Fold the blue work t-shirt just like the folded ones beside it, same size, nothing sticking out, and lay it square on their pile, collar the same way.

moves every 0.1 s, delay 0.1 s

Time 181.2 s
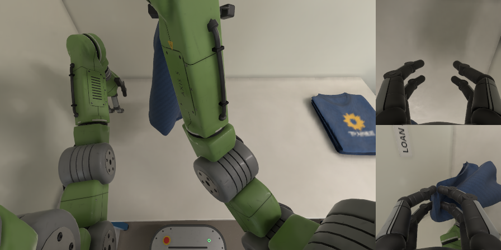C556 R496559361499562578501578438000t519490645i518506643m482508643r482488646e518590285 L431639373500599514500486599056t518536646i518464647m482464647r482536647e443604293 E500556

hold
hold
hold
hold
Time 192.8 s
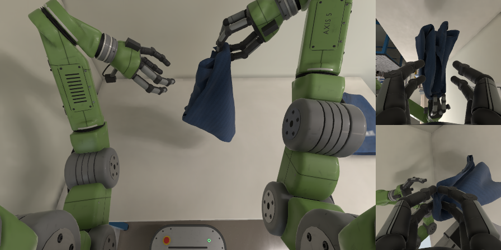C556 R523577366425567503567575498000t519490645i518506643m482509644r482489646e558572298 L484591355572566522476495597055t518536647i518465647m482465647r482536647e445607290 E500556

L518493488497498498500t500498500i500502500m500502500r500498500
L519495491498498498500t500496499i500506499m500506499r500495499
L520496494t500501500i500498500m500498500r500502500
L520497497500500499500t500501500
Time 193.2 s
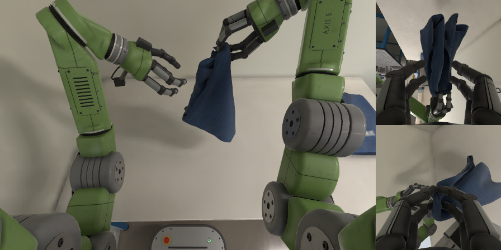C556 R523577366425567503567575498000t519490645i518506643m482509644r482489646e558572298 L492589351573566521473499596049t518533646i518468646m482468646r482532647e448608290 E500556

L520499499500500498500
L521500502500500497500
L521500504501500497500
L518500506501500497500
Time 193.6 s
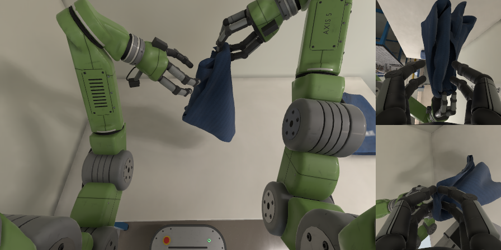C556 R523577366425567503567575498000t519490645i518506643m482509644r482489646e558572298 L501588351574564521472500596051t518534646i518466646m482466646r482533646e452612294 E500556

L514499505501500497500
L510499503
L506499501
L502499499500500499500
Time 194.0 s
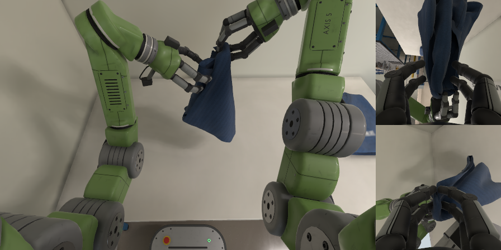C556 R523577366425567503567575498000t519490645i518506643m482509644r482489646e558572297 L508588353576561522472500596051t518534646i518466646m482466646r482533646e456618303 E500556

hold
hold
hold
hold
